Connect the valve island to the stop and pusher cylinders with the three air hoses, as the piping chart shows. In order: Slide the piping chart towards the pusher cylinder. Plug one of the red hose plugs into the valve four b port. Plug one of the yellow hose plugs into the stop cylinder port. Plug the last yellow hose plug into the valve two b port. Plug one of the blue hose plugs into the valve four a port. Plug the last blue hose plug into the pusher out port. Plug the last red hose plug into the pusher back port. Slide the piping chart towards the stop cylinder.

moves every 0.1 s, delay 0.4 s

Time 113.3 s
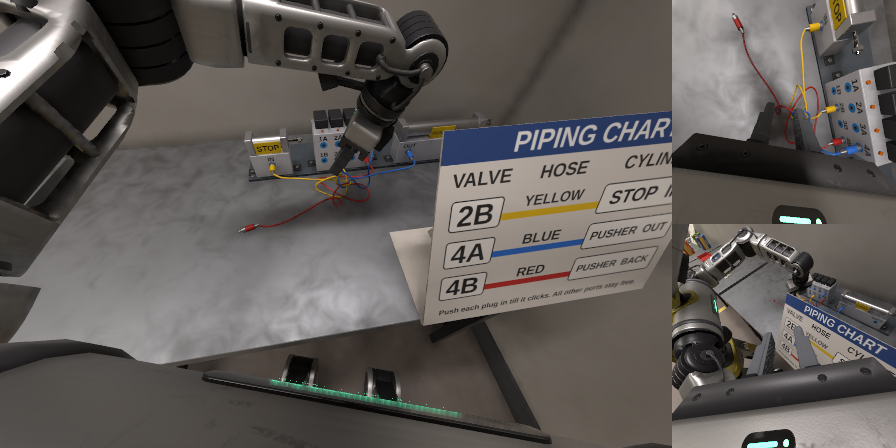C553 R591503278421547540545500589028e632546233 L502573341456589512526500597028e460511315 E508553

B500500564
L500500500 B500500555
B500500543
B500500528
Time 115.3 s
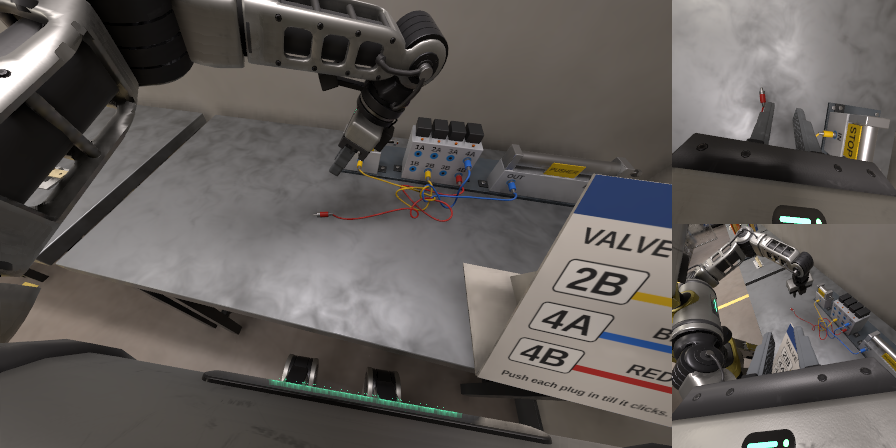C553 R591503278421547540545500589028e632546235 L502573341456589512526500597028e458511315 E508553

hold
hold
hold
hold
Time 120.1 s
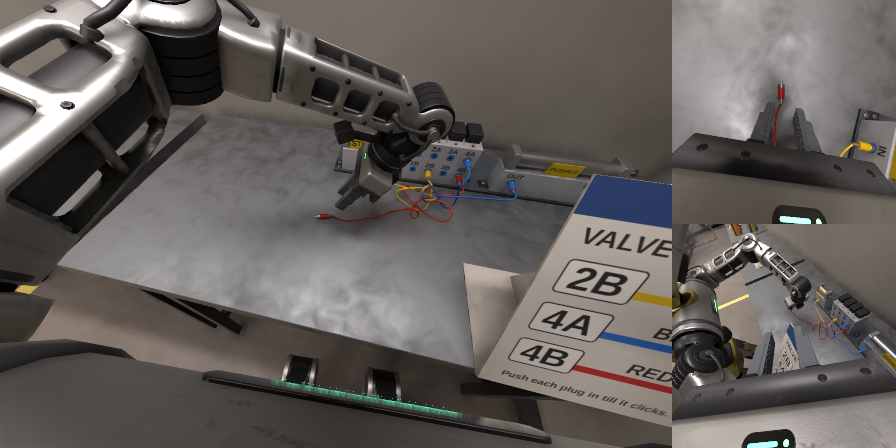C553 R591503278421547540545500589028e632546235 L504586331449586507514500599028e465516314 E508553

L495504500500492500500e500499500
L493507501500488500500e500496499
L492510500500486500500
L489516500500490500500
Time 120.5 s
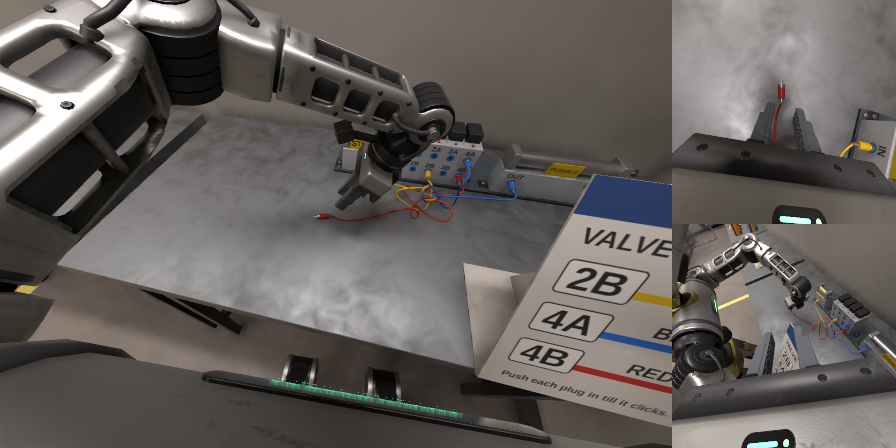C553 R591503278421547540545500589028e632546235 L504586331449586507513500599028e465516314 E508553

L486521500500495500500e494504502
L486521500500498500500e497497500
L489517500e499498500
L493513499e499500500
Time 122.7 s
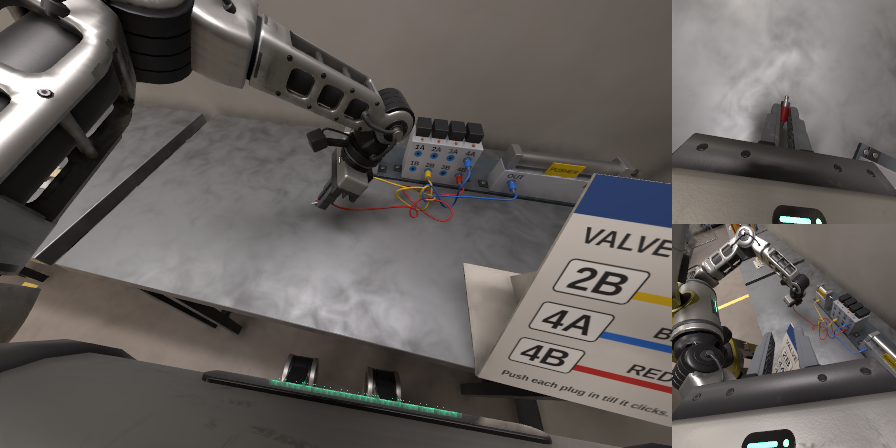C553 R591502278421547540545500589028e632546235 L494589334450587500500500600011e461511314 E508553

L494467523499516497500
L495471520499514498500
L496477516499511498500
L497484511499508498500
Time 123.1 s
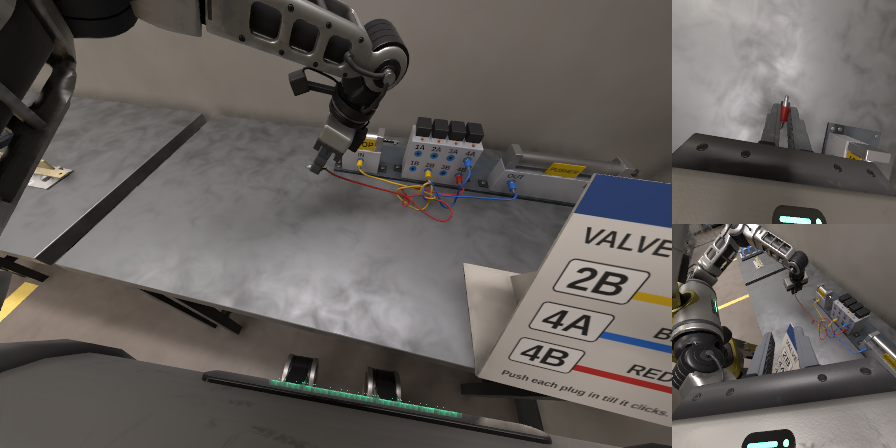C553 R591502278421547540545500589028e632546235 L491575343456589510522500598011e453502312 E508553

L498491506500504499500
hold
hold
hold
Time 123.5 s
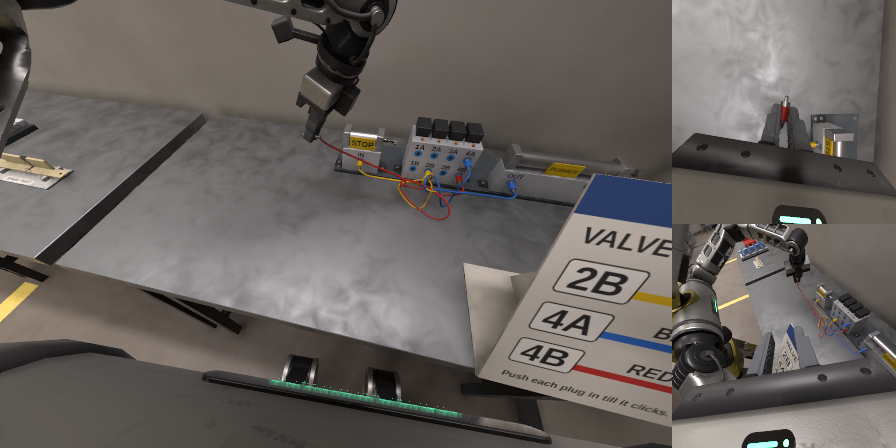C553 R591502278421547540545500589028e632546235 L489562352463591517543501590011e447497310 E508553

B500500498
B500500492
B500500482
B500500470
R501500499 L501500500500501500500 B500500459
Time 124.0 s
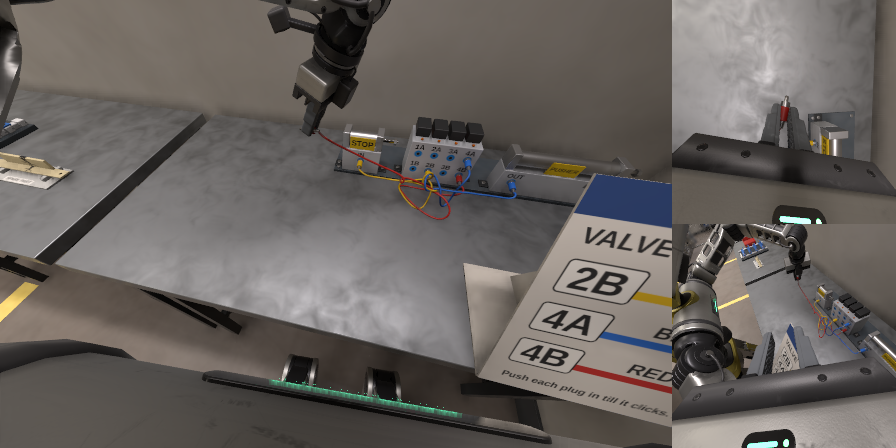C553 R591502278421547540545500589028e632546235 L489560353464591518545500590011e446496310 E508553

L502500500 B500500449
B500500441
B500500433
R500500499 B500500428
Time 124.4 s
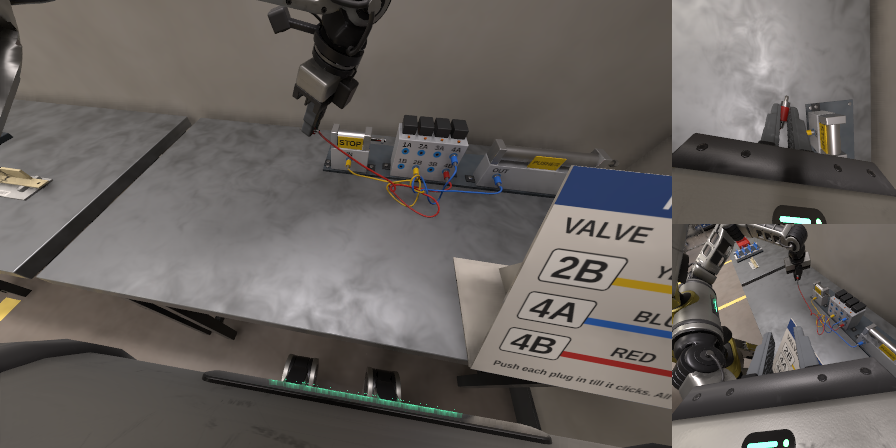C553 R591502278421547540545500589028e631546237 L489560353464591518545500589011e445496309 E508553

B500500424
L501500500 B500500422
B500500421
B500500422
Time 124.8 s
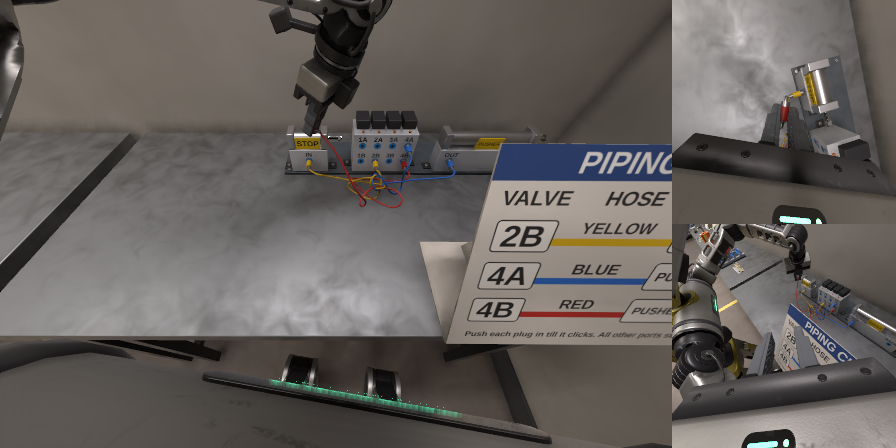C553 R592502277421547540545500589028e631546239 L489560353464591518545500589011e444496308 E508553

R500500500 B500500425
B500500430
B500500437
L499500500 B500500445
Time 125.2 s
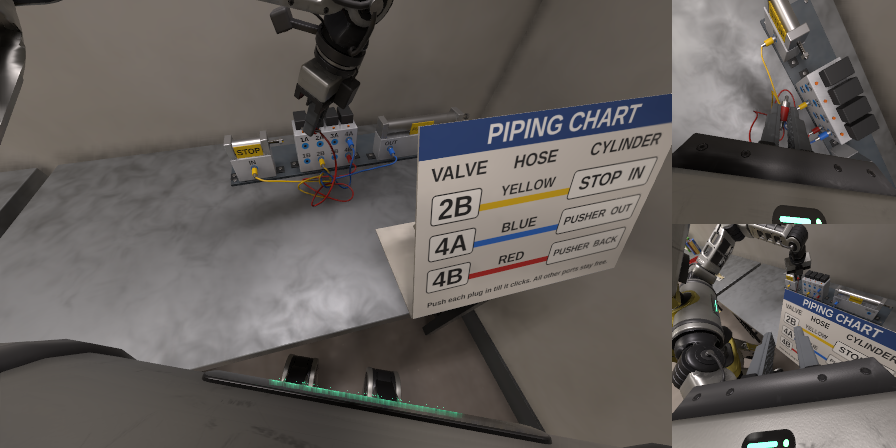C553 R592502277421547540545500589028e631546239 L489560353464591518545500589011e444496308 E508553

B500500454
B500500464
R499500501 B500500475
L499500500 B500500486
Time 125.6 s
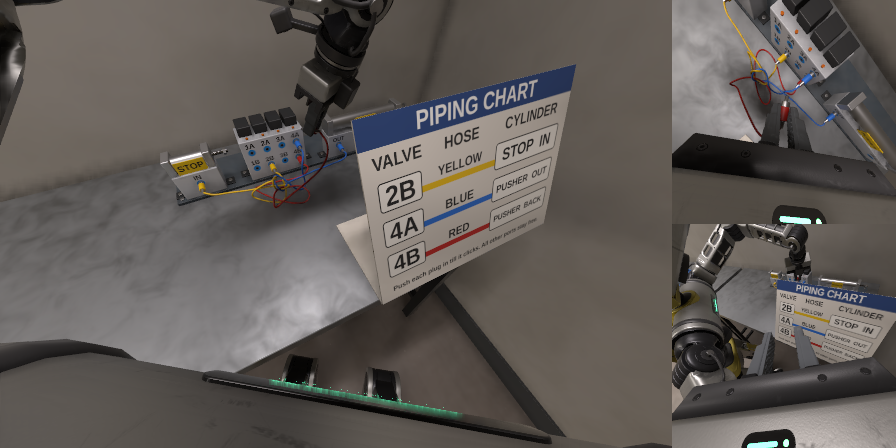C553 R592502277421547540545500589028e631546235 L489560353464591518545500589011e447496310 E508553

R499500501 L498500500
hold
hold
hold
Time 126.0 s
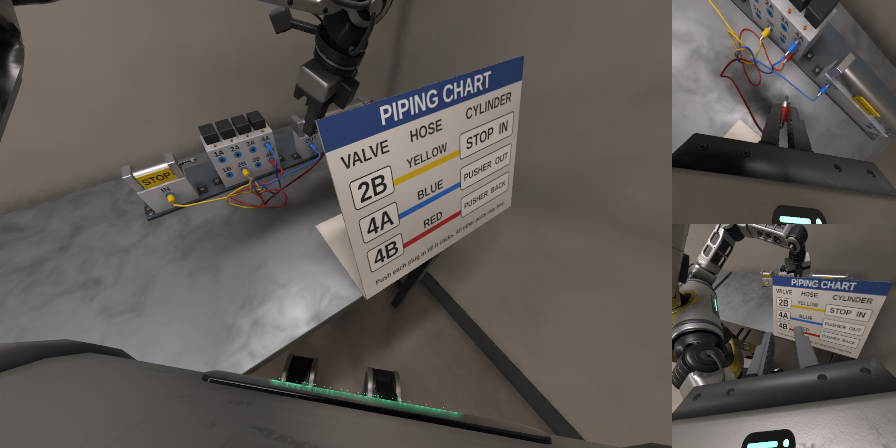C553 R591502277421547540545500589028e631546236 L489560353464591518545500589011e446496310 E508553

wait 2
L507504512503503499500
L515509524507507498500
L522513535511510496500
L527515542513512495500
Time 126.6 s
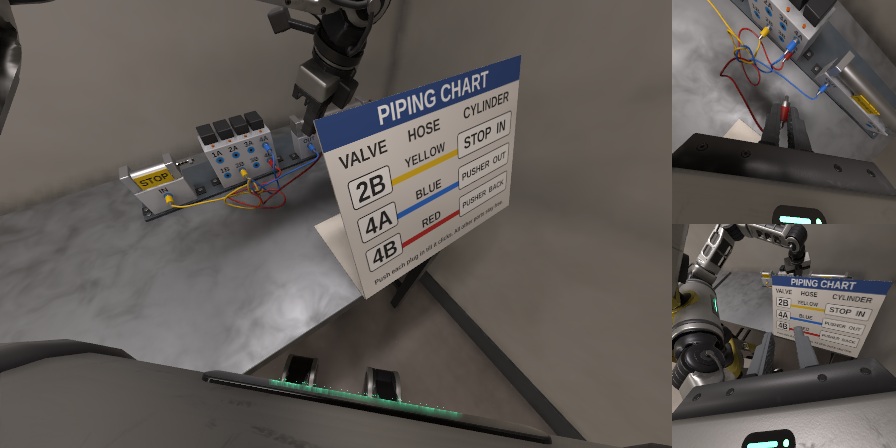C553 R591502278421547540545500589028e632546235 L489560353464591518545500589011e446496310 E508553

L529517545514513494500
L531519544514513493500
L532522542514513492500
L534525539514513491500
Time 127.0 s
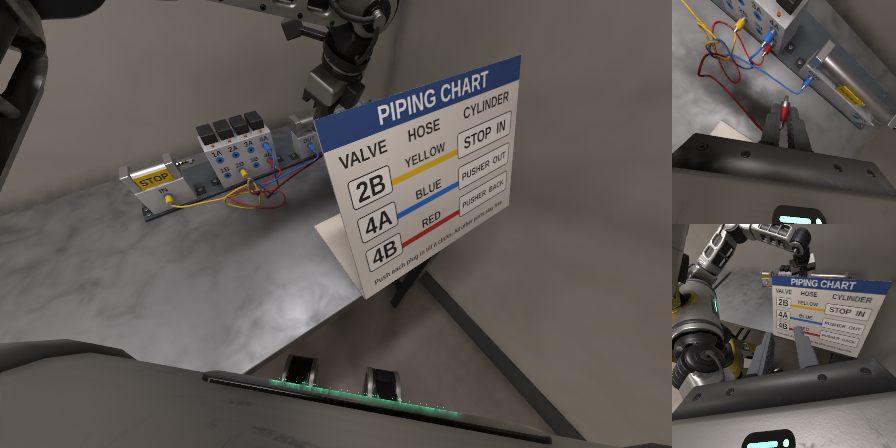C553 R591502278421547540545500589028e632546235 L494564362468590529553491585011e450499311 E508553

L535529535513513491500
L534531531512512490500
L528530526510510491500
L520526521508508493500
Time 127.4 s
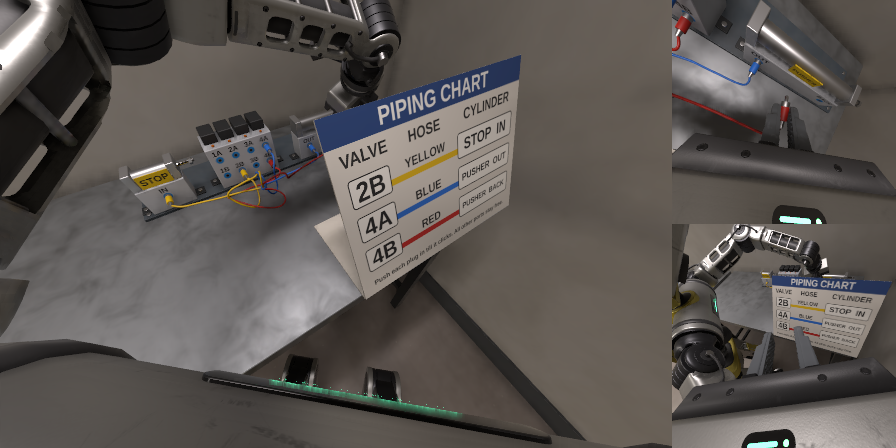C553 R591502278421547540545500589028e632546235 L507572381484584551565470570011e457508314 E508553

L510519515505505496500
L502512510
L498505505
L499502502
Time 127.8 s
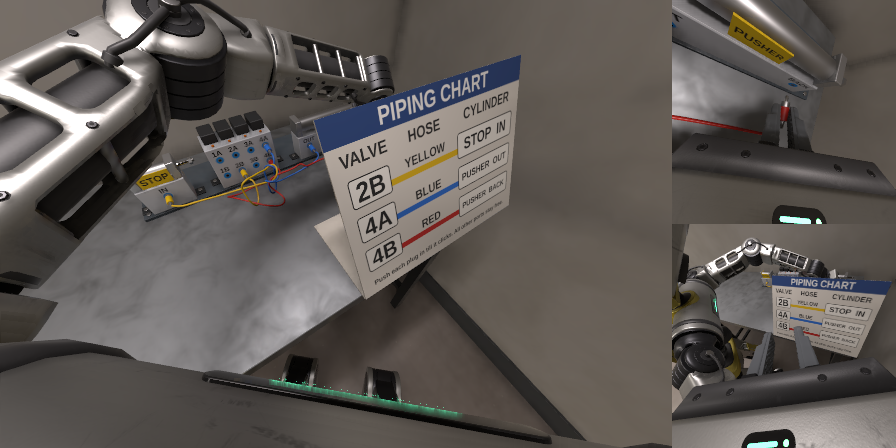C553 R591502278421547540545500589028e632546235 L520585395504575565571452552011e464522315 E508553

hold
hold
hold
hold
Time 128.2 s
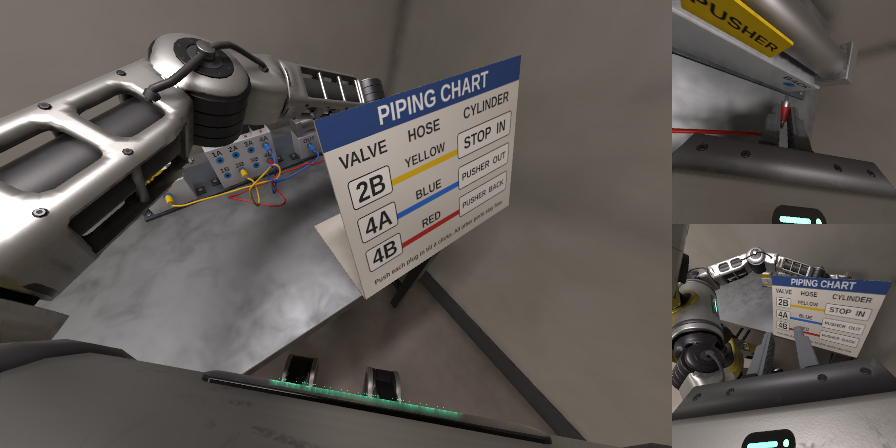C553 R591502278421547540545500589028e632546235 L522590399509572568571447547011e467528315 E508553

L498500503
L496500507
L495500508499500499500
L496500507
L495500507
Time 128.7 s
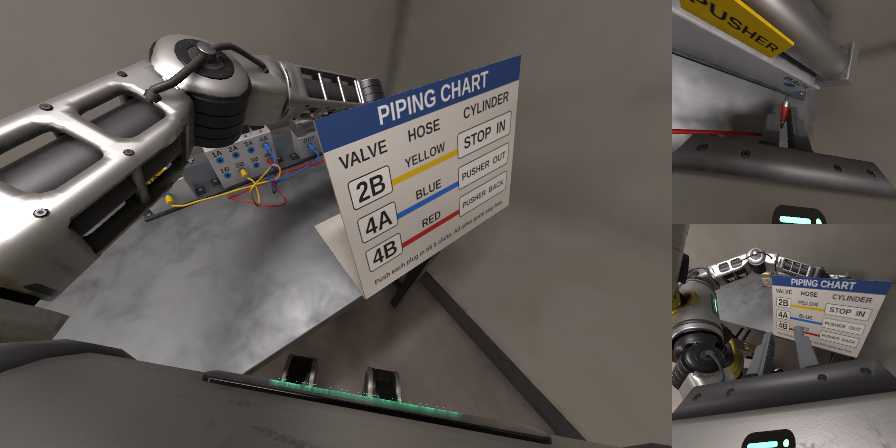C553 R591502278421547540545500589028e632546235 L522590400509572568571447546011e467528315 E508553

L496501507
L495501509501499500500
L494500511
L493500512
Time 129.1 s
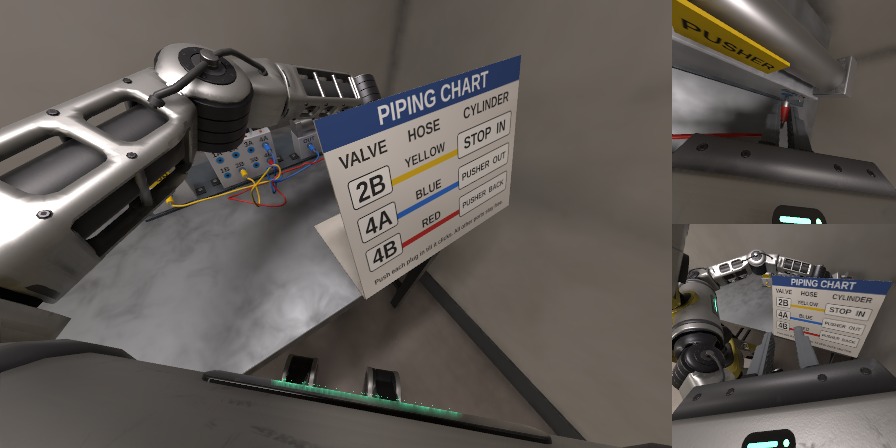C553 R591502278421547540545500589028e632546235 L520590403510573568571447547011e467530315 E508553

L492500512
hold
hold
L492499512
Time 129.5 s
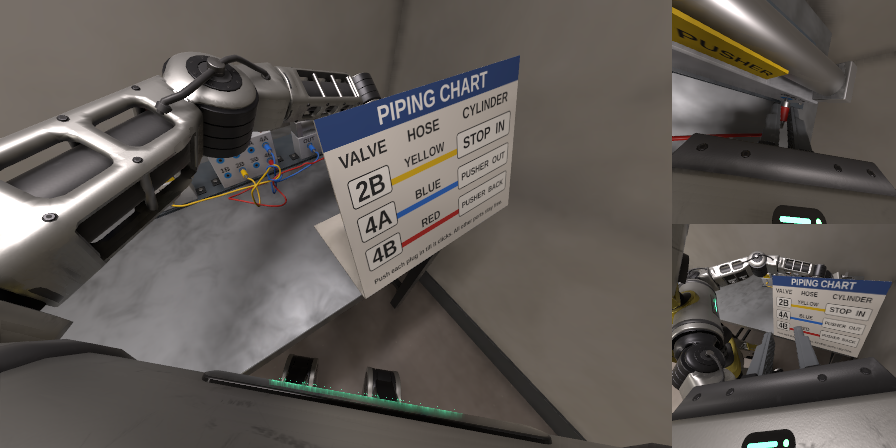C553 R591502278421547540545500589028e632546236 L519591404510574567570447548011e468532315 E508553

L491499513
L491499514
L490499514
hold
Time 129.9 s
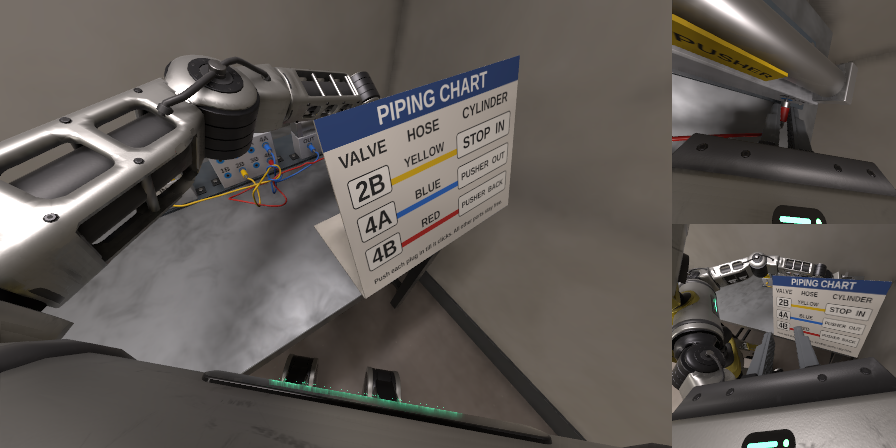C553 R591502278421547540545500589028e632546236 L519591405510574567570447548011e468532315 E508553

hold
L496499507
L499499502
L500499500
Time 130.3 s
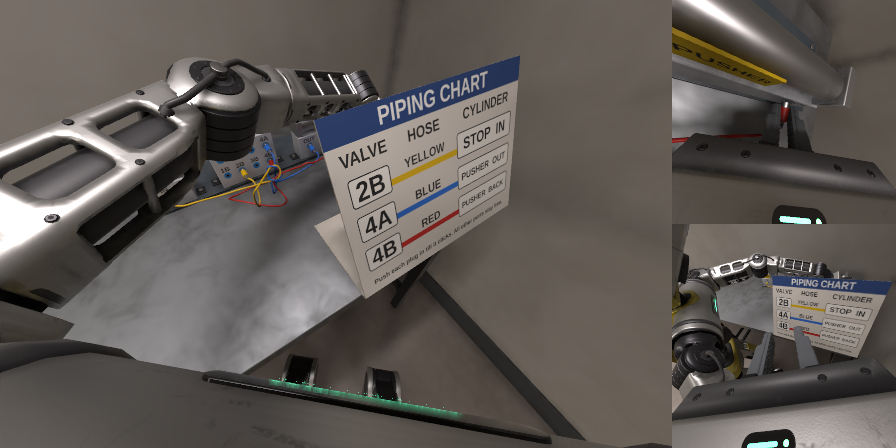C553 R591502278421547540545500589028e632546236 L518591405511574566571447547011e469533315 E508553

L501499499
hold
hold
L501499499500500500513
